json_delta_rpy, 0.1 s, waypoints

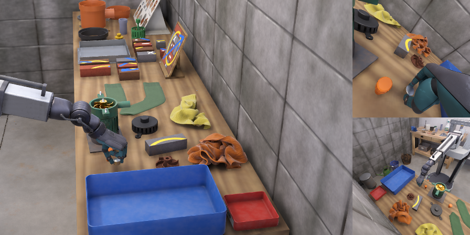R 731 111 36, -1 0 -100, 99 17 -1, 3, tips 15 31 121, 15 65 122, 7 33 79, -8 29 71, -17 31 62. Base. Camera 982 -1387 990, -2 89 -46, 100 3 1

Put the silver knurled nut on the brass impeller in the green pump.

{"arm": {"position": {"x": -4.5, "y": 12.5, "z": 28.6}, "rotation": {"roll": -0.1, "pitch": 0.0, "yaw": 8.1}, "grip": 0.00, "thumb": {"thumb_x": 1.9, "thumb_y": 16.6, "thumb_z": -6.8}, "index": {"index_x": 2.8, "index_y": -15.2, "index_z": -3.9}, "middle": {"middle_x": 0.0, "middle_y": -1.0, "middle_z": -4.0}, "ring": {"ring_x": 0.0, "ring_y": -1.0, "ring_z": -4.0}, "little": {"little_x": 0.5, "little_y": -0.5, "little_z": -2.8}}, "base": {"forward": -0.7, "left": 0.1, "turn_left": 0.0}}
